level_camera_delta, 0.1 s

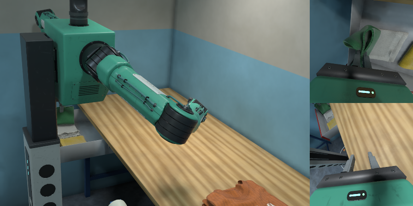R 130 689 1379, -30 77 56, 95 22 21, 42. L -529 894 2028, -13 96 25, 44 28 -85, 8. Base. Camera 1696, 2 37 93, 100 -6 0

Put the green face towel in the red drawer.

R500500500500500500500 L506505489505500503496 B500500500
